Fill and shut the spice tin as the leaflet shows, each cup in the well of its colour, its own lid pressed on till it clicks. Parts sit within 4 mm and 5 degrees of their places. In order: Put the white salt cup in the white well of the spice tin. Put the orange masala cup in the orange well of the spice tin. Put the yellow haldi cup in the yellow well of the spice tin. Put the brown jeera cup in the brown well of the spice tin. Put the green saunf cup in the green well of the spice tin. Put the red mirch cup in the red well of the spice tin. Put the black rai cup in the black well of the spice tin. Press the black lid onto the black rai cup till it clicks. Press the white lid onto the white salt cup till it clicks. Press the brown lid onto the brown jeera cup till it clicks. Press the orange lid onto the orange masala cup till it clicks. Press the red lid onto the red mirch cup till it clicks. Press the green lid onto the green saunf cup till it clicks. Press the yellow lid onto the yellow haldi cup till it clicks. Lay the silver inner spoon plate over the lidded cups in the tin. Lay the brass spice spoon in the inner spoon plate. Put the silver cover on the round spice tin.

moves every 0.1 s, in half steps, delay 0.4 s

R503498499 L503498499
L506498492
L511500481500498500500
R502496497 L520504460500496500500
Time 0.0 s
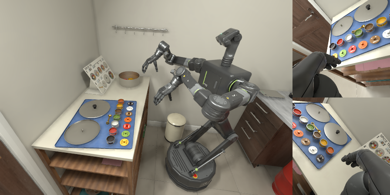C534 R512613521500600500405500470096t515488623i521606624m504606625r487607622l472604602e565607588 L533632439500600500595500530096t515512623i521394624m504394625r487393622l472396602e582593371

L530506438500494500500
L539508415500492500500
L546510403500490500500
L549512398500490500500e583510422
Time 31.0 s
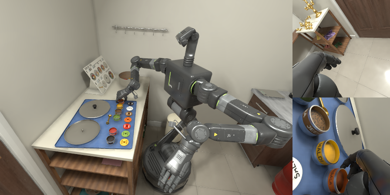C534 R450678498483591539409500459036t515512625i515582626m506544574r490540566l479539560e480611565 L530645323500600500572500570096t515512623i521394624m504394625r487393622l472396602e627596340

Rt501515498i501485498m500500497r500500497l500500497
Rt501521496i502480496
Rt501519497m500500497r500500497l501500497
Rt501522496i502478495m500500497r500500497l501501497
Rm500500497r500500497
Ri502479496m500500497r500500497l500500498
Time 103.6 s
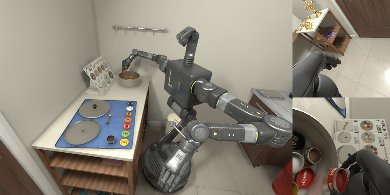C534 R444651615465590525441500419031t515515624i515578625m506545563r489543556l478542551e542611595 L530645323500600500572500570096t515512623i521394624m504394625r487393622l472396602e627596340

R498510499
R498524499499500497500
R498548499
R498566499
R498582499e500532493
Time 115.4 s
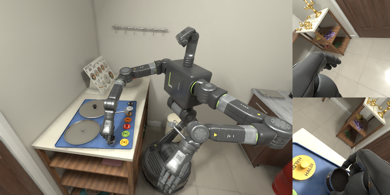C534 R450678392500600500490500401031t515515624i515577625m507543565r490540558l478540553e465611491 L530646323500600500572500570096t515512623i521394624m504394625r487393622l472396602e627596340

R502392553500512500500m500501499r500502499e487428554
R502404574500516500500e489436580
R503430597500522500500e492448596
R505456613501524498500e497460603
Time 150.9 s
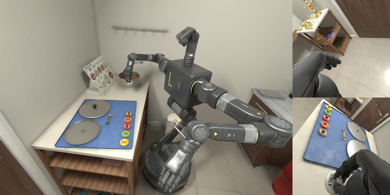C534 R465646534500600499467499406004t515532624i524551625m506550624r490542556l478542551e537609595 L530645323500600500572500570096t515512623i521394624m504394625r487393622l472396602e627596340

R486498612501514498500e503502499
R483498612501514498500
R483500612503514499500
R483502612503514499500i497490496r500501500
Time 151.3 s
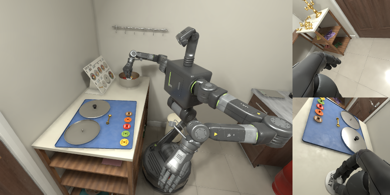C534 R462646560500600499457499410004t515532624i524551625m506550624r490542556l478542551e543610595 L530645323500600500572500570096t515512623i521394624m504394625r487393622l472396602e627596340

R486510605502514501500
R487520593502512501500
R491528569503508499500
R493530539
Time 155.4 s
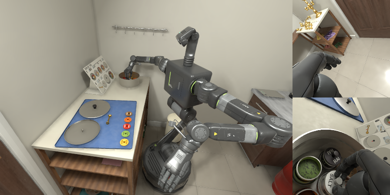C534 R456672604500600500441500419021t514524624i524559625m506560624r490542557l478541552e536614594 L530645323500600500572500570096t515512623i521394624m504394625r487393622l472396602e627596340

Rr500500502l501500503
R502500501
R502498501r500501502
R502498501l500500501
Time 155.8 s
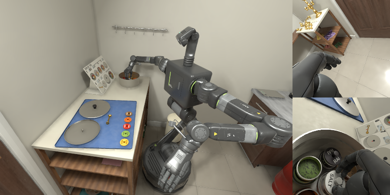C534 R456672604500600500441500419027t515525625i524567626m506567625r490540562l478540555e536614594 L530645323500600500572500570096t515512623i521394624m504394625r487393622l472396602e627596340

hold
hold
hold
hold
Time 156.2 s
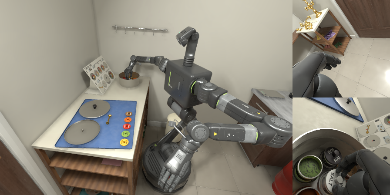C534 R457672604500600500441500419024t515527625i524567626m506566625r490540565l479539559e536614594 L530645323500600500572500570096t515512623i521394624m504394625r487393622l472396602e627596340

hold
R499498497
hold
R499498497
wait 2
R499486497
R499468497
R499438497
R497414493t500498500i499501500m500502500
R501404471500498500500
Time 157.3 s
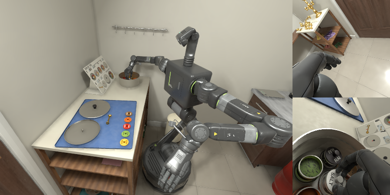C534 R457672604500600500441500419024t515527625i524567626m506566625r490540566l479539560e537614594 L530645323500600500572500570096t515512623i521394624m504394625r487393622l472396602e627596340

R503410443500494500500
R508440411500490500500
R509472392500488500500e524506500
R512494381499488497500e521514498
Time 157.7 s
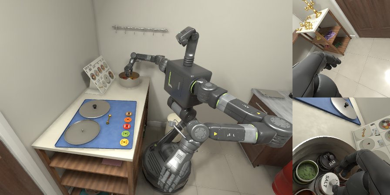C534 R457662604500600500441500419025t515527625i524567626m506567625r490540566l479539560e538611595 L530645323500600500572500570096t515512623i521394624m504394625r487393622l472396602e627596340

R509498378498488499500
R509500378498488499500
R510500376498486499500
R511500379498486499500
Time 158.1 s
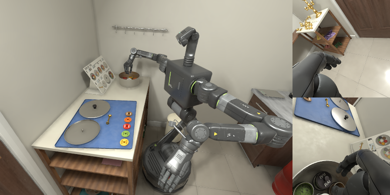C534 R459649589499600500446500416028t515525625i523568626m506568625r490540566l479539560e543610595 L530645323500600500572500570096t515512623i521394624m504394625r487393622l472396602e627596340

R509500378499486502500e483500500
R510500376499486502500e471496499
R511498379498488499500e466496501
R511498379498488499500
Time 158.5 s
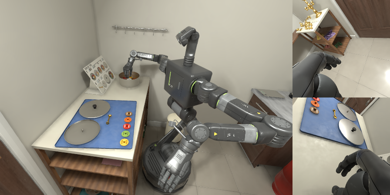C534 R461649565500600500453501412028t515525625i523568626m506568625r490540566l479539560e544610595 L530645323500600500572500570096t515512623i521394624m504394625r487393622l472396602e627596340

R509500378498488499500
R511500379500486500500
R509498378499486502500
R511500379499488502500
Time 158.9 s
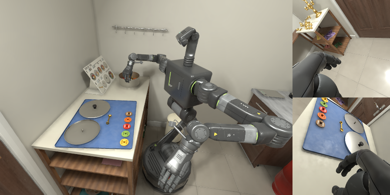C534 R464649541500600501461501408028t515525625i523568626m506568625r490540566l479539560e539609595 L530645323500600500572500570096t515512623i521394624m504394625r487393622l472396602e627596340

R510500380497488501500
R511502379498488499500
R508504379498488499500
R510512380500486500500
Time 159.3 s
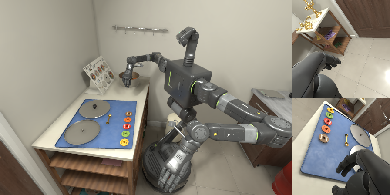C534 R466649517500600501470501405028t515525625i523568626m506568625r490540566l479539560e525604594 L530645323500600500572500570096t515512623i521394624m504394625r487393622l472396602e627596340

R510520380499486502500e387470424 Le499500502
R510538388499488502500e394476417
R507552398497490501500e404484410
R506572421498492499500e429508424
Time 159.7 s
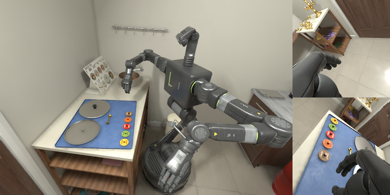C534 R468649496500600500477500403028t515525625i523568626m506568625r490540566l479539560e504598587 L530645323500600500572500570096t515512623i521394624m504394625r487393622l472396602e627596340

R502578448e449518440
R501568474499498502500e472526463
R498546492e487518484
R497522501
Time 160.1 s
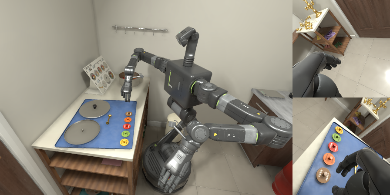C534 R471656471500600501487501401028t515525625i523568626m506568625r490540566l479539560e483593570 L530645323500600500572500570096t515512623i521394624m504394625r487393622l472396602e627596340

hold
hold
hold
hold
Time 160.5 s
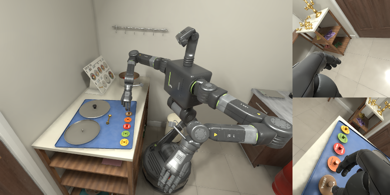C534 R471669463500600500489500401028t515525625i523568626m506568625r490540566l479539560e475597561 L530645323500600500572500570096t515512623i521394624m504394625r487393622l472396602e627596340

hold
hold
R498500503
hold
R498500503
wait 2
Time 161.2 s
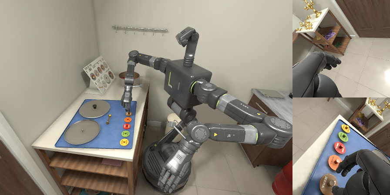C534 R471670463500600500489500401028t515525625i523568626m506568625r490540566l479539560e475597561 L530645323500600500572500570096t515512623i521394624m504394625r487393622l472396602e627596340

hold
R499508502
R501518503
R501534503
R499544502
R499542502
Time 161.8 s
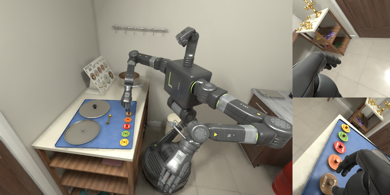C534 R471671463500600500489500401028t515525625i523568626m506568625r490540566l479539560e475597561 L530645323500600500572500570096t515512623i521394624m504394625r487393622l472396602e627596340

R499530502
R499514502
hold
hold
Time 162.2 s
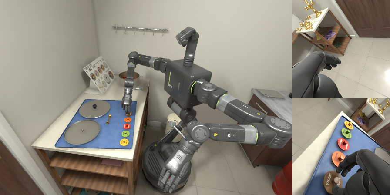C534 R471678464500600500489500401028t515525625i523568626m506568625r490540566l479539560e475600560 L530645323500600500572500570096t515512623i521394624m504394625r487393622l472396602e627596340

Rt500501500i500494500m500495500
hold
Ri500493500m500495500
Ri500493500m500495500
Ri500493500m500495500
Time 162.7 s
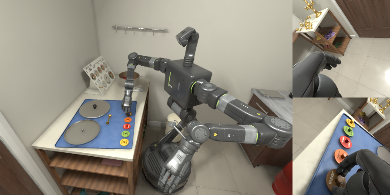C534 R471680464500600500489500401028t515525625i523568626m506568625r490540566l479539560e474602560 L530645323500600500572500570096t515512623i521394624m504394625r487393622l472396602e627596340

Ri500492499m500495500
R499502502t500501500i500492499m500495500
Rm500495500
Ri500499500m500495500
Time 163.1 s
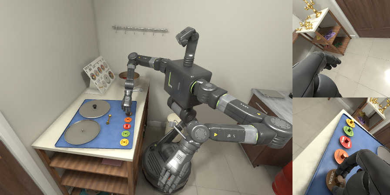C534 R471680464500600500489500401022t515525625i523562626m506563625r490540566l479539560e474602560 L530645323500600500572500570096t515512623i521394624m504394625r487393622l472396602e627596340

Rt500503500i500499500
Rt501510498i499496498m500498498r500500499l500500499
Rt501516496i498492497m500496497r500500497l501500497
Rt502518494i498491496m500495496
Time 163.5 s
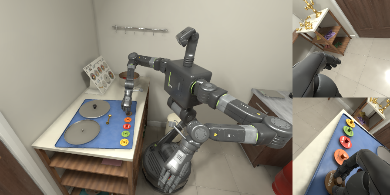C534 R471680464500600500489500401014t515526625i524554626m506556625r490540566l479539560e474602560 L530645323500600500572500570096t515512623i521394624m504394625r487393622l472396602e627596340

Rr500500497l501500497
Rt501513496i498491497m499495498r500500497l501500497
Rt501511498i497492498m499496499r500500497
Rt502512497i497491497m499495498r500500497l500500498
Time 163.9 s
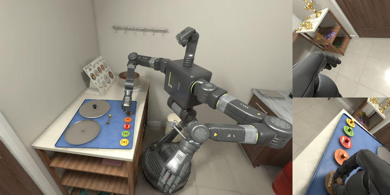C534 R471680464500600500489500401006t515530624i524552625m506552624r490540565l479539559e474602560 L530645323500600500572500570096t515512623i521394624m504394625r487393622l472396602e627596340

Rt503515495r500500497l500500498
Rt503516495i497491496m500495497l500500498
R499498502r500501498l500501498
R499488502
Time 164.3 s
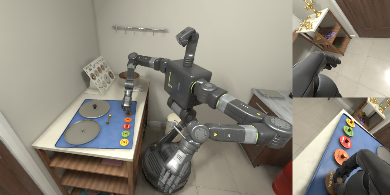C534 R471680464500600500489500401004t515532624i524551625m506551624r490540562l479539555e474602560 L530645323500600500572500570096t515512623i521394624m504394625r487393622l472396602e627596340

R499470502t502513496i498491496m500496498r499501498
R497440501t502511497i499492497m500498499r499501499l500501499
R495412504500502500500
R490392515500508500500r500502499l500501499e523454530
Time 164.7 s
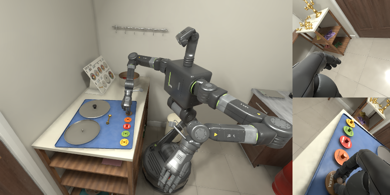C534 R471680464500600500489500401004t514531624i523551626m506551624r491540558l479540553e474602560 L530645323500600500572500570096t515512623i521394624m504394625r487393622l472396602e627596340

R481390531500516500500m499496498
R466402549500528500500t503513496i496492496
R452420566500536500500t503515495i496491496m500495497
R439444584501546498500t503516495i497490496
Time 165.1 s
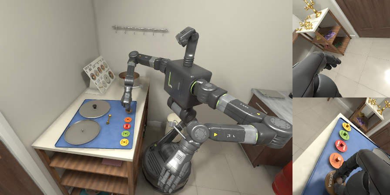C534 R471673464500600500489500401004t515531624i525551626m506551624r490541557l479541551e476598562 L530645323500600500572500570096t515512623i521394624m504394625r487393622l472396602e627596340

R432464594501552498500
R429484599501556498500i497490496
R431494600500556500500
R433500604500556500500t502513496i496491496m499496498
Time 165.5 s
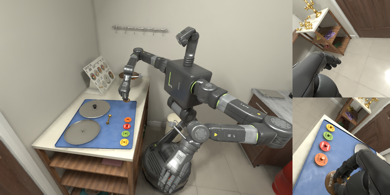C534 R465651473499600500472500404004t515532624i524551625m506551624r490543556l478542551e485592572 L530645323500600500572500570096t515512623i521394624m504394625r487393622l472396602e627596340

R439500606500556500500t502511497i497492496
R447500609502558501500t502513496i497491496
R454500612502560501500t503514496i497490496m500495498
R462500615502560501500t503515496e552520519
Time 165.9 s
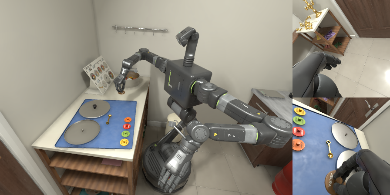C534 R452646492500600500439500421004t515532624i525551626m507551624r490543556l478542551e498595583 L530645323500600500572500570096t515512623i521394624m504394625r487393622l472396602e627596340

R468498617500560500500t503512496m500496498e549520517
R472500617501560498500t502514496m499495498e546524515
R474498618501560498500t502515495i497489495m499495497
R480500617503560499500
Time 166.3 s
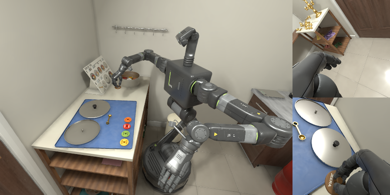C534 R441646513500600499413500451004t515532624i524551625m506551624r490543556l478542551e509599589 L530645323500600500572500570096t515512623i521394624m504394625r487393622l472396602e627596340

R488500619502560501500
R497500620502558501500
R505500620500558500500
R511500617501556498500e531514504
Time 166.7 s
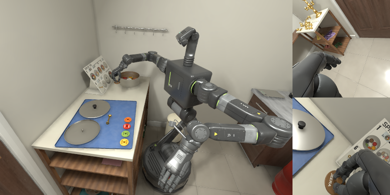C534 R436646534500600499401500485004t515532624i524551626m506551624r490543556l478542551e518603592 L530645323500600500572500570096t515512623i521394624m504394625r487393622l472396602e627596340

R516500618501556498500e529516503
R517500616503554499500e529516503
R518502615503554499500
R516514606501550498500
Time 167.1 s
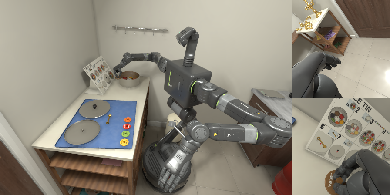C534 R435646561500600499405500530003t515532624i525549625m506551624r490543556l478542551e526605594 L530645323500600500572500570096t515512623i521394624m504394625r487393622l472396602e627596340

R514524592500544500500
R509532560502530501500
R505528528502514501500
R500518507
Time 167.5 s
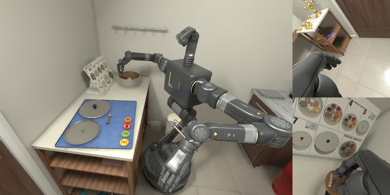C534 R438646585500600500423500564003t515532624i525549625m506551624r490543556l478542551e532608595 L530645323500600500572500570096t515512623i521394624m504394625r487393622l472396602e627596340

R499506502501502498500
Rt504515496i495490496
hold
R498498496t504512497i496490496m500497499
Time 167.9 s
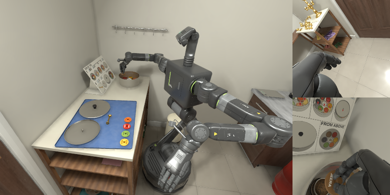C534 R441652598499600500439500579003t515532624i525549625m506551624r490543556l478542551e534607595 L530645323500600500572500570096t515512623i521394624m504394625r487393622l472396602e627596340

R498504496t502509497i497490496m500498499
R498514496t502510497
R498532496
R499552497t502511497e503508499
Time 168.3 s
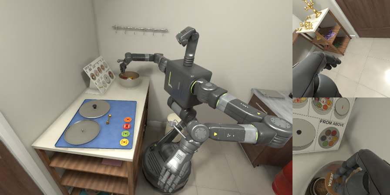C534 R441653599500600500439500580003t516532624i524551625m506551624r490543556l478542551e533607595 L530645323500600500572500570096t515512623i521394624m504394625r487393622l472396602e627596340

R499566497
R498572499
R498564499t502512497
R498552499i497489496
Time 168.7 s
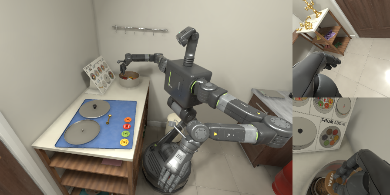C534 R441656598500600500439500579004t516531624i524551626m506551624r490543556l478542551e533607595 L530645323500600500572500570096t515512623i521394624m504394625r487393622l472396602e627596340

R499536497t502514496i497489495m500497499
R499524497m500496498
R501528498t502516495
Ri497492496m500495497
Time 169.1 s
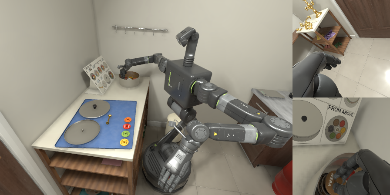C534 R441669598500600500439500580004t516532624i524551626m506551624r490543556l478542551e532607595 L530645323500600500572500570096t515512623i521394624m504394625r487393622l472396602e627596340

Rt501516495
hold
hold
R500518500
